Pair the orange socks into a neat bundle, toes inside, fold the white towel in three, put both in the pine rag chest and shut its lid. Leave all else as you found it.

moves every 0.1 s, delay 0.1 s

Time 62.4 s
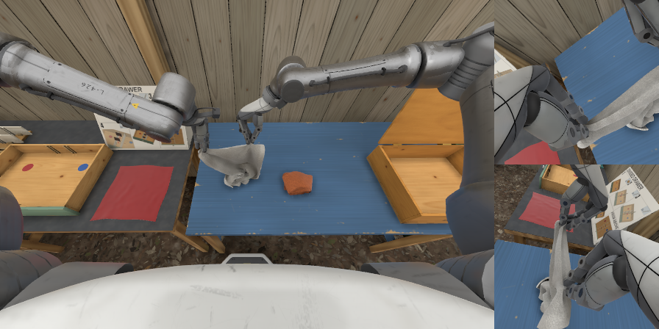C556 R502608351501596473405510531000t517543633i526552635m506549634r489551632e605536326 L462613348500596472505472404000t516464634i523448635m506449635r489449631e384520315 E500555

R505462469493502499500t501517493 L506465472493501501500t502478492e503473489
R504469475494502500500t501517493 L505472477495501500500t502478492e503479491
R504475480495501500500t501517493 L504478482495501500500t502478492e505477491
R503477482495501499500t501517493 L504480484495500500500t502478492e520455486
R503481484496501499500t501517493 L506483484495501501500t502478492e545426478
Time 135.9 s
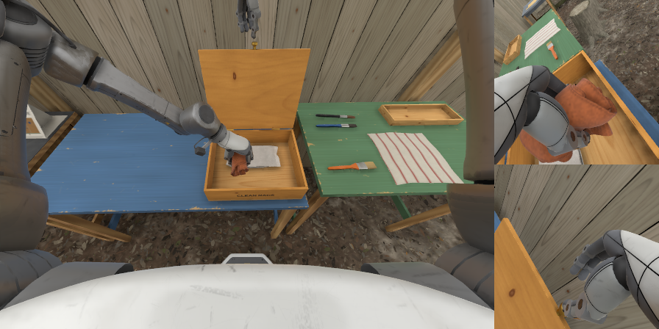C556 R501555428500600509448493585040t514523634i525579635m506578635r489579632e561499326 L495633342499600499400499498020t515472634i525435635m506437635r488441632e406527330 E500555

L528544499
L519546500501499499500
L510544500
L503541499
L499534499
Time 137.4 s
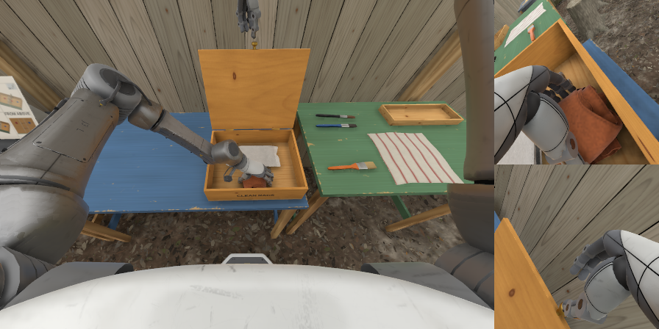C556 R501555428500600509448493585040t514523634i525579635m506578635r489579632e561499326 L508668341500600500400500498104t508518628i525380630m507383632r489383628e420559337 E500555

Li500499500
hold
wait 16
L500498499
L500489499
L500477499
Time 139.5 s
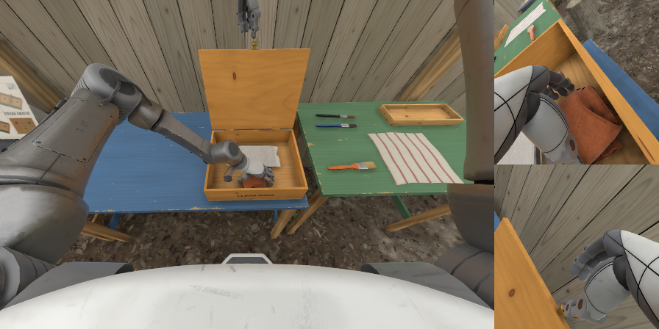C556 R501555428500600509448493585040t514523634i525579635m506578635r489579632e561499326 L508668341500600500400500498104t508520627i525377629m507377629r488377625e420558337 E500555

L500461500
L500451499
L501446499
L501447499
L501456499
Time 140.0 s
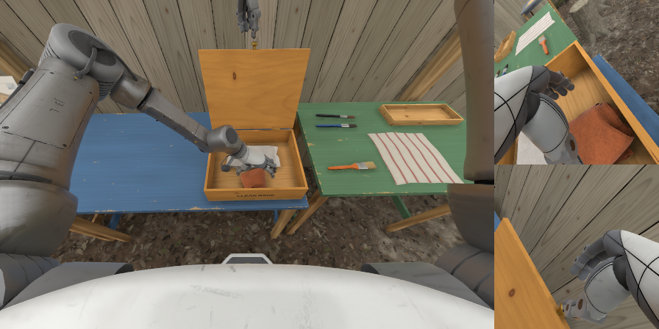C556 R501555428500600509448493585040t514523634i525579635m506578635r489579632e561499326 L508649341500600500400500498104t508520627i525377629m507377629r488377625e420540337 E500555

L500468499
L500483499
L500493499
hold
hold
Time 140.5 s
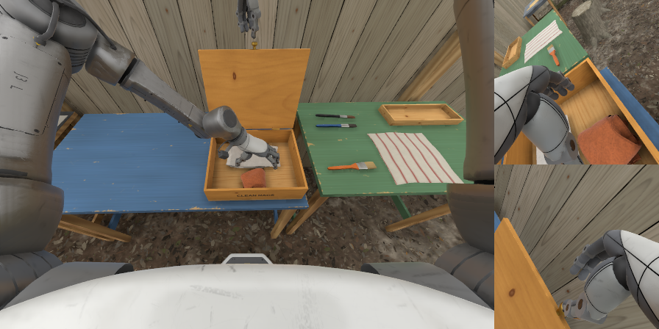C556 R501555428500600509448493585040t514523634i525579635m506578635r489579632e561499326 L508635341500600500400500498104t508520627i525377629m507377629r488377625e419527334 E500555

hold
hold
L499501499
hold
L499500500
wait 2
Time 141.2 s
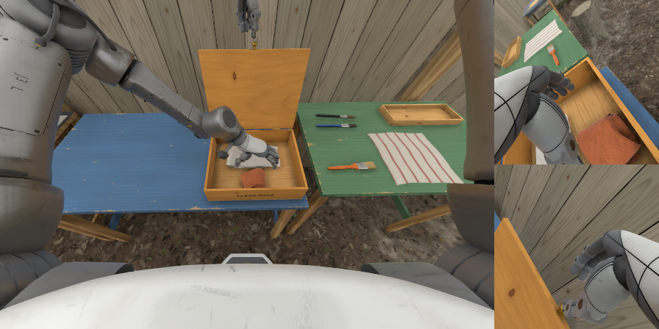C556 R501555428500600509448493585040t514523634i525579635m506578635r489579632e561499326 L508635342500600500400500498104t508520627i525377629m507377629r488377625e419528334 E500555

R500504497 L493498498
R500510496 L483495498
R501518494 L469492499
R500525493 L457490499
R500528491e500505503 L449489498
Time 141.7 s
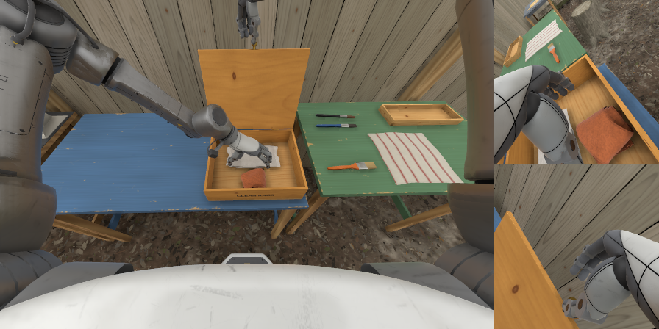C556 R501560427500600509448493585040t514523634i525579635m506578635r489579632e561499326 L499633342500600500400500498104t508520627i525377629m507377629r488377625e412526332 E500555

R500528489e499503501 L447488497500499500500
R500520483501500500500e499494496 L447489496500497500500
R501512477502500500500 L448491494500495501500
R503504470503500500500e503479486 L449493492499492501500
R503500466503500500500e509480486 L450494491499491501500
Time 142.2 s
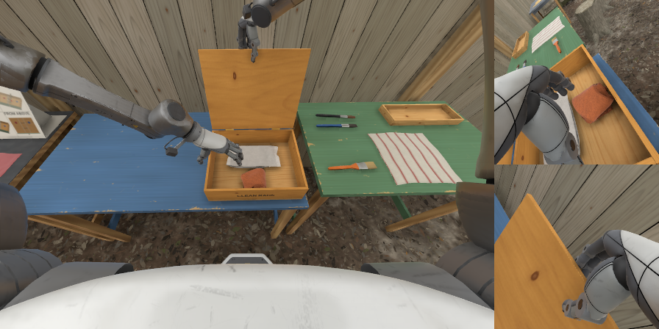C556 R501571418500599511448491585040t514523634i524580635m506578635r489579632e562492321 L470628340500600500400500491104t508520627i525377629m507377629r488377625e383522315 E500555

R503500462503500500500e520487489 L450495491500490501500
R502503460503500501500i501498500e535499495 L451496491500489501500
R503507457504500501500e544510499 L451497491500487500500e465502458
R504509455505500501500e542513500 L452498491499486500500e466505455
R502510454505500501500 L453499491499485501500e468508454
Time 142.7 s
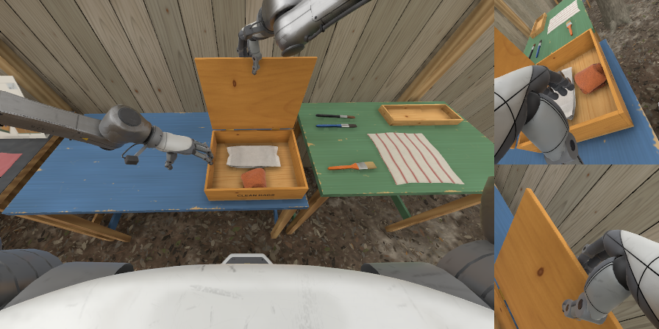C556 R502573398500598519448484584039t514523634i525578635m506578635r489579632e580490317 L444627336501600500405501470104t508520627i525377629m507377629r488377625e364522293 E500555

R501511453506499501500t500498500i499503500m500503500r500502500 L454500490499486501500e473509455
R501514454506499500500t499496500i499505500m500504500r500504500 L459500492500487501500e479509460
R502518454507500500500m500504500 L465499493500489501500e484508465
R503521456507500500500i500502500 L472499494500490501500e488506471
R503524457508500500500t500498500i500501500m500502500r500502500 L476500494499491500500e491505475
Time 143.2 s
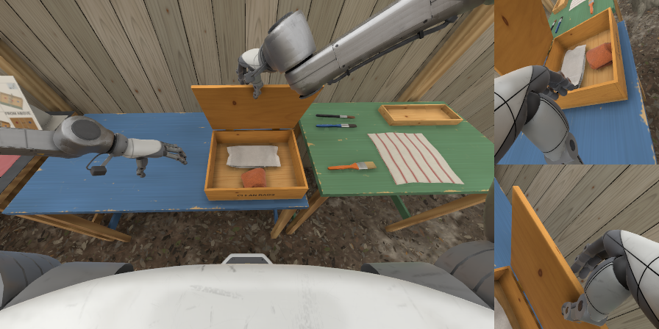C555 R502581375499595531448473581048t513518634i525583635m506583635r489583632e593499319 L423626332500600500414500449104t508520627i525377629m507377629r488377625e353526272 E500555

R502526458508500500500t499495500i500504500m500505500r500505500 L480500495500492500500e493504479
R501528459508500500500t499494500i500505500r500505500 L484499496500493500500e495504484
R501530461507500500500t499495500 L490499497e497502491
R501534463508501500500 L495499498500498501500e499501497
R501536465508501500500t500499501
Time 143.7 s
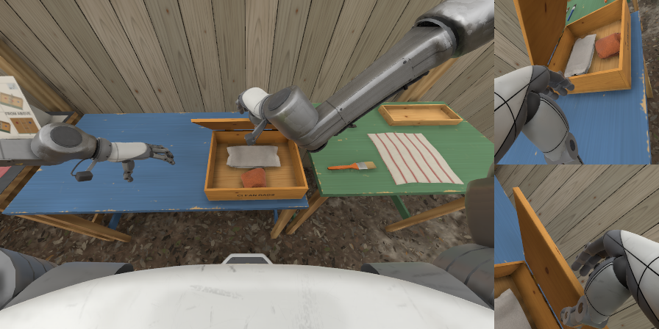C555 R502595355498589545448461576060t512511634i525587635m506587635r489588632e590513328 L416627331500600500419500441104t508520627i525377629m507377629r488377625e350527264 E500555

R501537466508500499500t500501501e473545524
R501538467508500499500e474555523
R501538469508500499500t501503500e480568519
R502539470507500499500t501503500e491584512
R503541472507500499500t501504500e498592502
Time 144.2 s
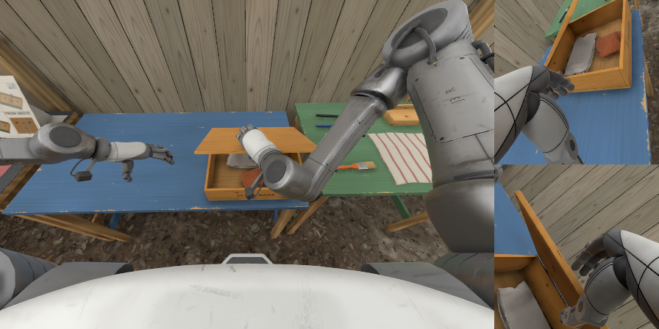C555 R502614339498582557448451570059t512512634i525588635m506588635r489588632e580545338 L416627331500600500419500441104t508520627i525377629m507377629r488377625e351527263 E500555

R503539475507501500500e502588494
R502538478506501500500e505578488
R501535481505500500500t500503499e507566482
R501534483504500500500e510558479
R501531487503500500500e511548479
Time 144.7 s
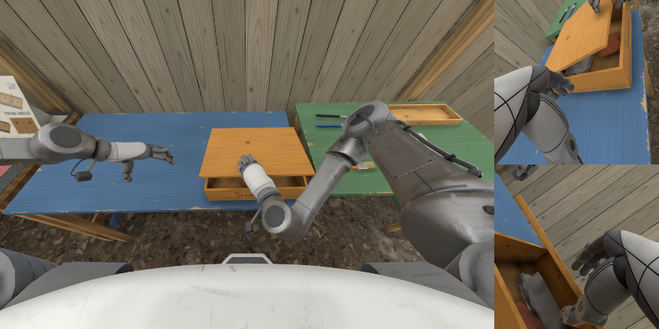C555 R502631330499576565449444565057t513514634i525588635m506588635r489588632e581579333 L416627331500600500419500441104t508520627i525377629m507377629r488377625e350527263 E500555

R502528490503500500500e511538481
R502524494503499500500e512530482
R501520496e512525482
R501517497501500500500e513523482
R501515498501500500500t500502501e512520482
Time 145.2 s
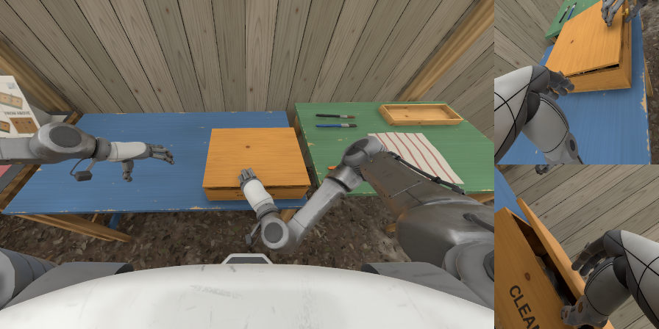C555 R502644326498573568449441562057t513514634i525588635m506588635r489588632e586599323 L416626331500600500419500441104t508520627i525377629m507377629r488377625e350527263 E500555

R501512498e510516485
R501508498501499500500e507510490
Re504504495
R501500499500500500500
hold
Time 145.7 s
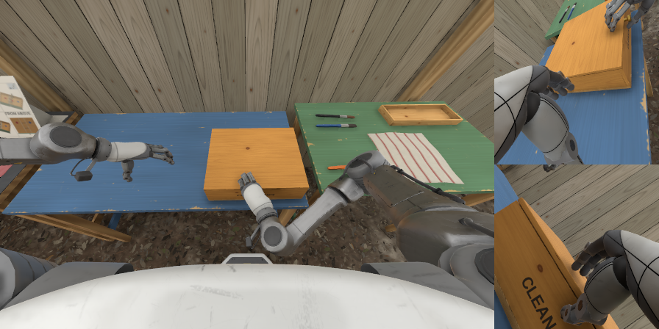C555 R502649326498572570449440561056t513515635i525588635m506588635r489588632e590607316 L416627331500600500419500441104t508520627i525377629m507377629r488377625e350527264 E500555

hold
Rt500500499
hold
hold
L502498499
Rt500499500
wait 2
B496500500
